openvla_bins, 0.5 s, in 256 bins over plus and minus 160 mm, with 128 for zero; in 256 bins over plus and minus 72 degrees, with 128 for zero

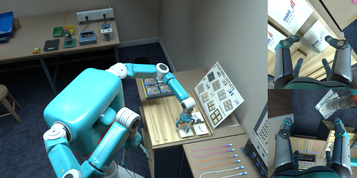R -8 263 967, 6 72 69, 47 -63 62, 126, tips 0 -73 123, 72 0 123, 0 72 123, -72 0 123. L 352 248 1564, 6 72 69, 15 67 -72, 88, tips 0 51 123, 51 0 123, 0 -50 123, -51 0 123. Base. Camera 2170, -7 -72 -69

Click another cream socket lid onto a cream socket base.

128 128 128 128 128 128 255 128 128 128 128 128 128 128 128 128 128 128 128 130 142 119 128 128 128 178 128 128 128 128 128 128 128 128 128 128 128 128 128 128 128
